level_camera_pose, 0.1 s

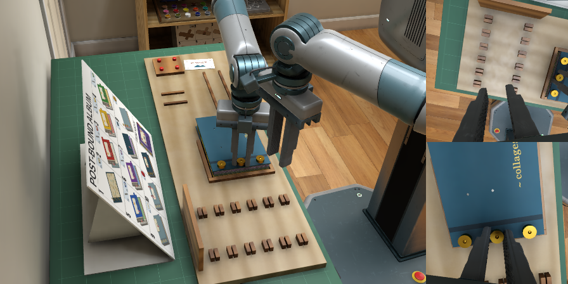R 94 861 912, 0 100 0, 100 0 -7, 21. L 151 679 737, 0 100 0, -54 0 84, 29. Base. Camera 924, 2 66 75, 100 -3 0
R524715478500600500600500493021 L538670434500600500446500584029 B500500500

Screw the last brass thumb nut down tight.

R524715478500600500600500495014
